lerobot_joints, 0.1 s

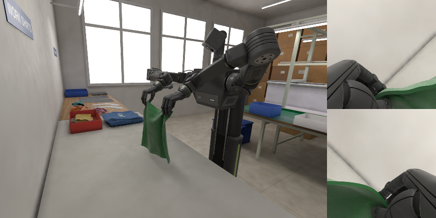R joints 97 51 -95 138 40 -81 87, 475 -119 317, 28 3 -96, 96 8 28, 0, tips 15 38 102, 19 49 105, 3 45 104, -11 42 102, -23 44 92. L joints -51 141 51 137 43 -65 108, 476 105 318, 27 -2 -96, -96 8 -28, 0, tips 15 -36 104, 18 -48 106, 3 -44 104, -11 -40 102, -23 -42 92. Torso joints 792. Base. Camera 842 714 514, -49 -84 -24, -87 49 3
{"right_j1.pos": 96.6, "right_j2.pos": 51.2, "right_j3.pos": -95.0, "right_j4.pos": 137.7, "right_j5.pos": 39.6, "right_j6.pos": -81.1, "right_j7.pos": 87.1, "right_grip.pos": 0, "right_thumb_x.pos": 15.1, "right_thumb_y.pos": 37.7, "right_thumb_z.pos": 102.4, "right_index_x.pos": 19.1, "right_index_y.pos": 48.7, "right_index_z.pos": 105.4, "right_middle_x.pos": 3.0, "right_middle_y.pos": 44.9, "right_middle_z.pos": 104.2, "right_ring_x.pos": -10.6, "right_ring_y.pos": 41.7, "right_ring_z.pos": 102.4, "right_little_x.pos": -23.1, "right_little_y.pos": 43.7, "right_little_z.pos": 92.1, "left_j1.pos": -51.4, "left_j2.pos": 140.9, "left_j3.pos": 51.1, "left_j4.pos": 136.9, "left_j5.pos": 43.0, "left_j6.pos": -65.3, "left_j7.pos": 108.3, "left_grip.pos": 0, "left_thumb_x.pos": 14.6, "left_thumb_y.pos": -35.5, "left_thumb_z.pos": 103.6, "left_index_x.pos": 18.0, "left_index_y.pos": -48.2, "left_index_z.pos": 106.0, "left_middle_x.pos": 3.1, "left_middle_y.pos": -44.2, "left_middle_z.pos": 104.1, "left_ring_x.pos": -10.5, "left_ring_y.pos": -40.0, "left_ring_z.pos": 102.3, "left_little_x.pos": -23.5, "left_little_y.pos": -42.4, "left_little_z.pos": 92.0, "t1.pos": 792.1, "forward.pos": 0.0, "left.pos": 0.0, "turn_left.pos": 0.0}

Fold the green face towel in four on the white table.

{"right_j1.pos": 101.5, "right_j2.pos": 44.0, "right_j3.pos": -99.9, "right_j4.pos": 135.1, "right_j5.pos": 40.5, "right_j6.pos": -81.8, "right_j7.pos": 92.9, "right_grip.pos": 0, "right_thumb_x.pos": 14.9, "right_thumb_y.pos": 51.4, "right_thumb_z.pos": 95.5, "right_index_x.pos": 17.3, "right_index_y.pos": 36.0, "right_index_z.pos": 100.5, "right_middle_x.pos": 3.3, "right_middle_y.pos": 42.6, "right_middle_z.pos": 103.1, "right_ring_x.pos": -10.6, "right_ring_y.pos": 41.6, "right_ring_z.pos": 102.4, "right_little_x.pos": -23.1, "right_little_y.pos": 43.7, "right_little_z.pos": 92.1, "left_j1.pos": -49.4, "left_j2.pos": 134.4, "left_j3.pos": 47.7, "left_j4.pos": 138.0, "left_j5.pos": 40.8, "left_j6.pos": -62.6, "left_j7.pos": 103.9, "left_grip.pos": 0, "left_thumb_x.pos": 15.4, "left_thumb_y.pos": -53.2, "left_thumb_z.pos": 95.5, "left_index_x.pos": 16.4, "left_index_y.pos": -35.3, "left_index_z.pos": 100.5, "left_middle_x.pos": 3.5, "left_middle_y.pos": -40.7, "left_middle_z.pos": 102.3, "left_ring_x.pos": -10.5, "left_ring_y.pos": -39.9, "left_ring_z.pos": 102.3, "left_little_x.pos": -23.4, "left_little_y.pos": -42.3, "left_little_z.pos": 92.0, "t1.pos": 791.0, "forward.pos": 0.2, "left.pos": 0.0, "turn_left.pos": 0.0}
